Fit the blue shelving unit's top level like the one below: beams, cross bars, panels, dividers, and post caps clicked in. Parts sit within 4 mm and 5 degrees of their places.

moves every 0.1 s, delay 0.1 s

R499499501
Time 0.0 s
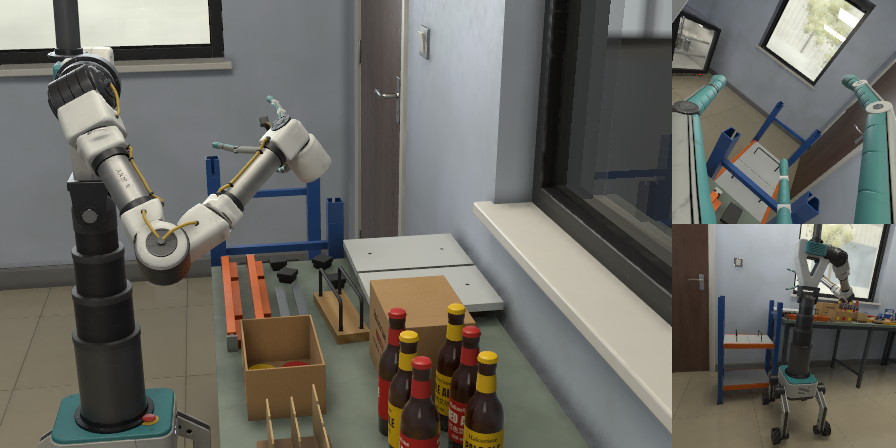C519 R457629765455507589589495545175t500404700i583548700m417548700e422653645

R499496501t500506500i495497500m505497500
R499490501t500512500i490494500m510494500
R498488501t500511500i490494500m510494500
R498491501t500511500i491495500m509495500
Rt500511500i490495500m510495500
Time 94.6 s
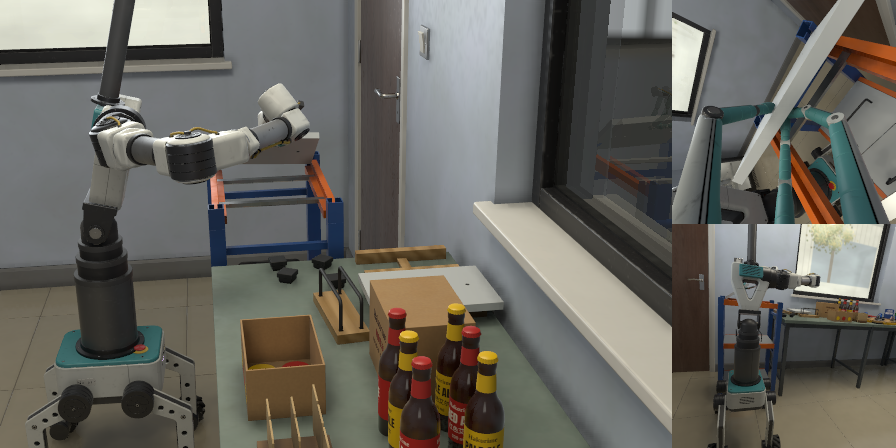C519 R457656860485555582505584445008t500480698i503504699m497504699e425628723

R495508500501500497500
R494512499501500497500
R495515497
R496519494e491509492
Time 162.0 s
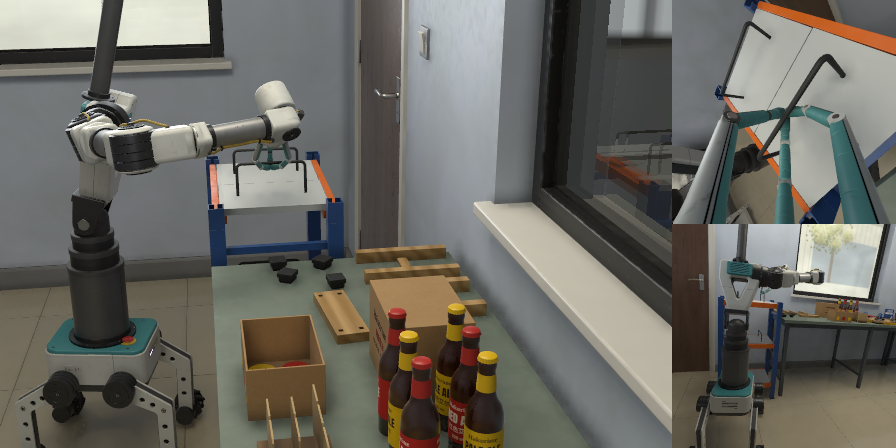C519 R460664825490573567509568427000t500497700i505504699m496504700e394624728

R499506497
R500505497
Rt500512495
hold
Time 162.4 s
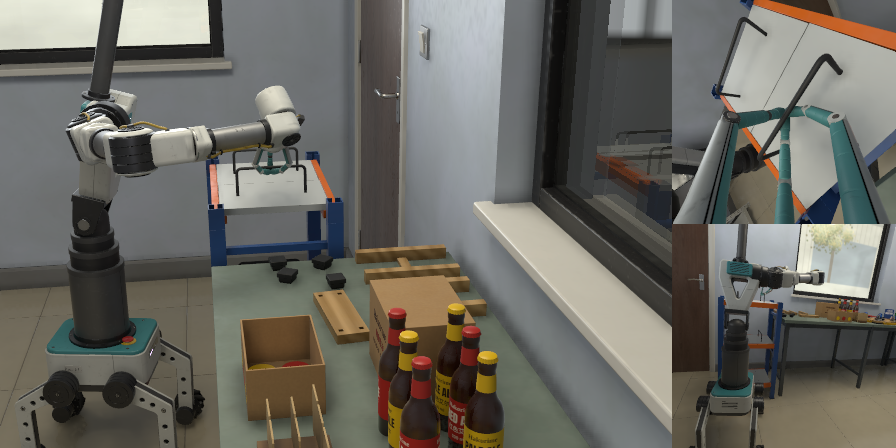C519 R461666824490573567509568427000t500497700i505504699m496504700e393626728

hold
hold
R498499502t500510496i488492495m513490494
R498501502t500509497i491493496m511491495
R498502502t500507497i492494496m510492495
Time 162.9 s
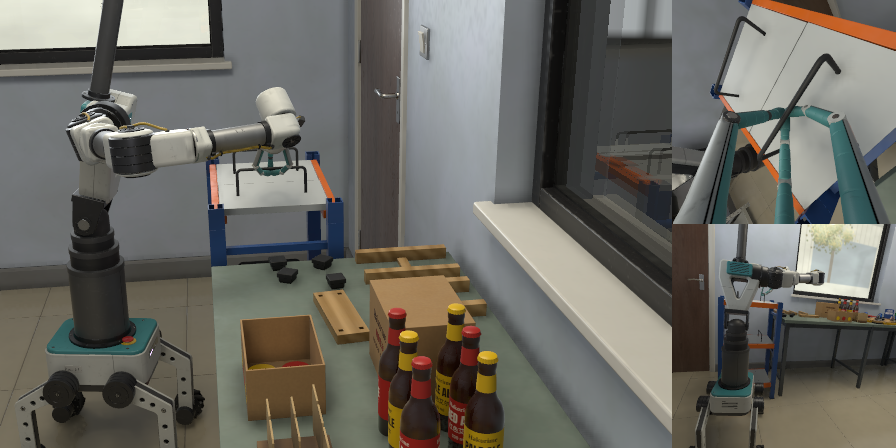C519 R461667824490573567509568427000t500497700i505504699m496504700e393626728

R499502502i493495497m509493496
R499502502t500506497i494496497m508494496
R499503503t500506498i494496498m508494497
R498504504m507494497
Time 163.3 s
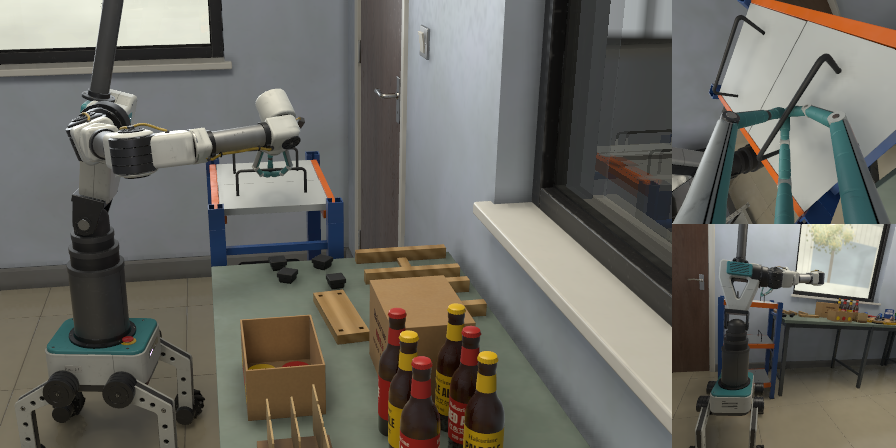C519 R461668824490573567509568427000t500496699i506504699m496504700e393626728

R498505505t500505498i495496498
R498504504t500500499i499499499m502498498
Rt500490500i507504500m492503499
Rt500483500i513507500m486507499
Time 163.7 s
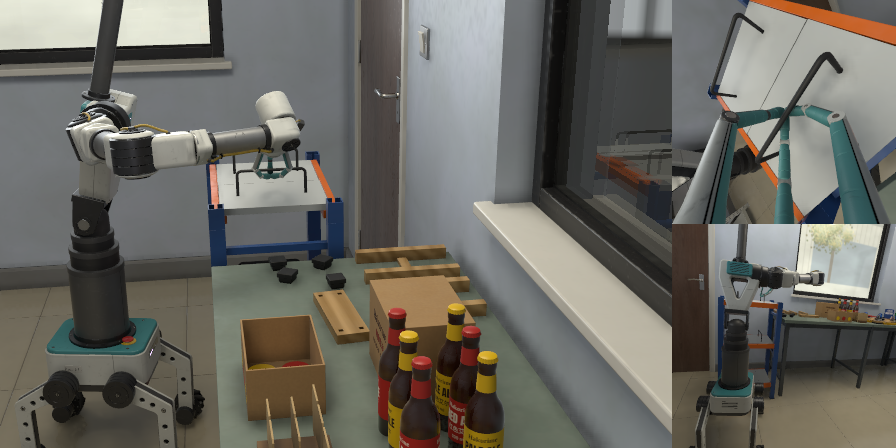C519 R460669825490573567509568427000t500495700i506504700m495504700e394627728

Rt500485500i512507500m487507500
hold
hold
hold
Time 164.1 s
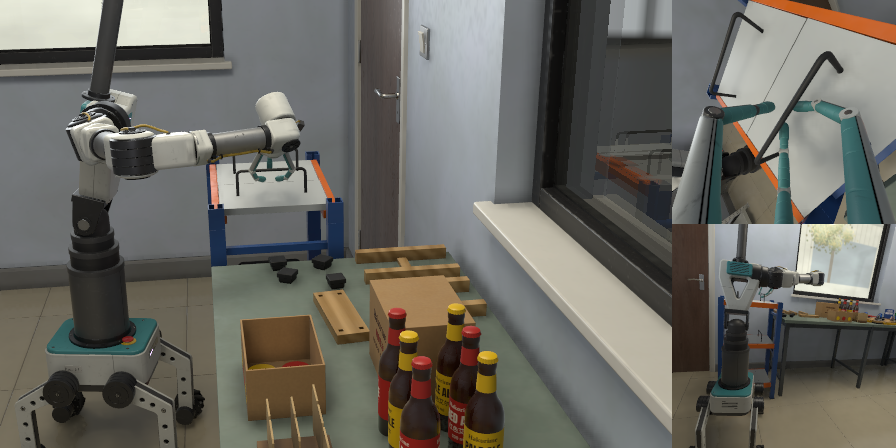C519 R460670825490573567509568427031t500478699i519511699m482511699e394627728

R499498500
R500494497
R501489492
R502481485
R502476480
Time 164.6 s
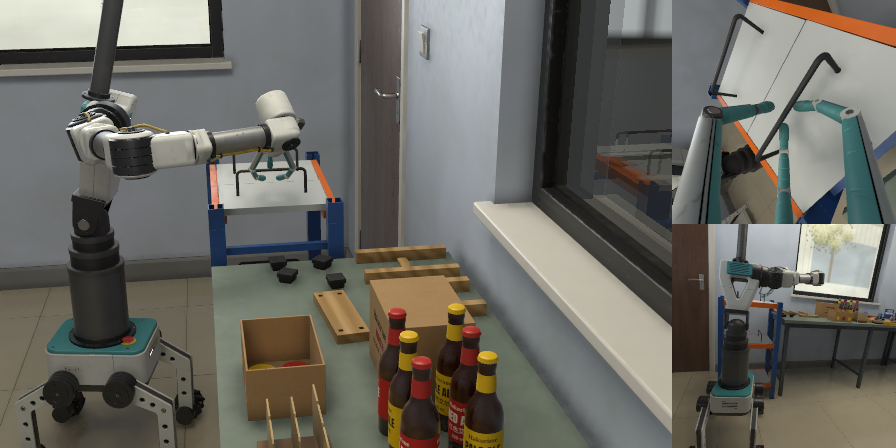C519 R461668824490573567509568427032t500477699i519511699m481511699e393627728

R502476480e494493498
R501481484
R500488491
hold
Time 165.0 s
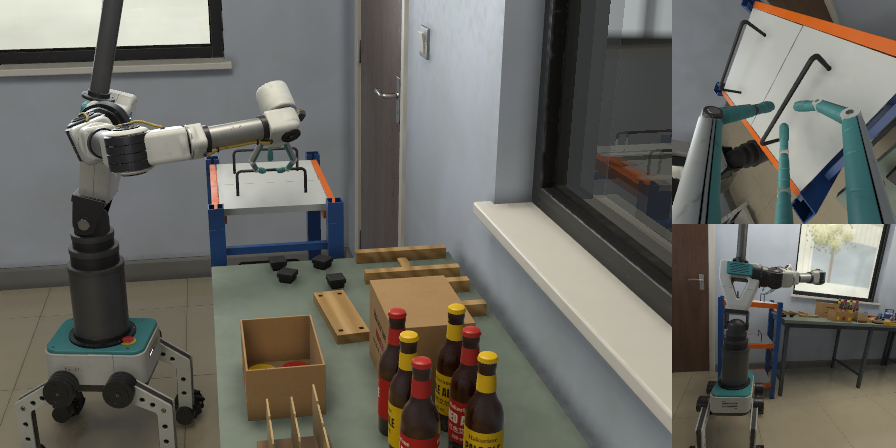C519 R462661817490573567509568427032t500477699i519511699m481511699e391625727

hold
hold
R500500496497499499500t500497500i503502500m497502500
R501503489494499498500t500491500i508504500m492505500
R503507477488498497500t500487500i512507500m488507500
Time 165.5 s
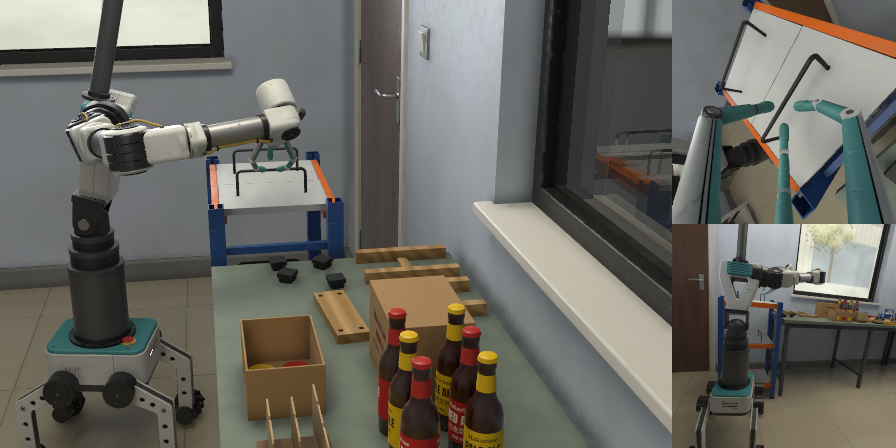C519 R462660816490574567510568427034t500477699i520512699m480511699e391624727

R504511467483498497500t500490500m490505500
R505516457478497496500t500495500
R505519453475497495500m498501500
R504520454473497492500e495487500
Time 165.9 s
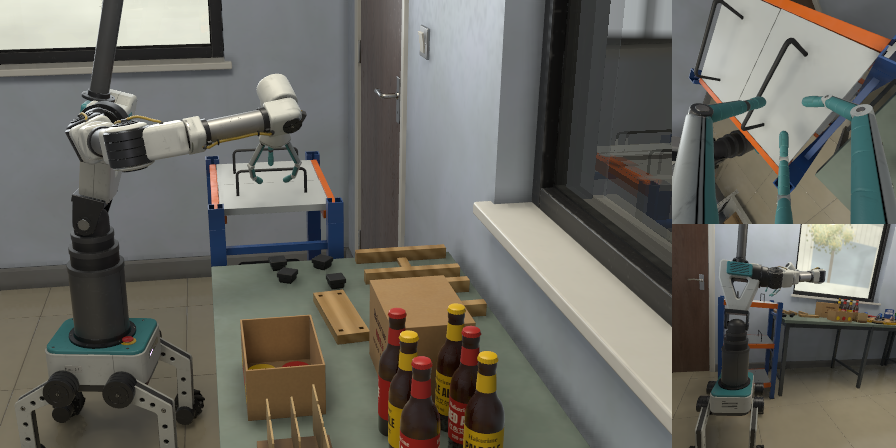C519 R463665805491584554513554417061t500463699i532518699m468518699e391622727

R503517460472498489500
R500513471472499485500
R499510480473500482500
R499513484477500483500
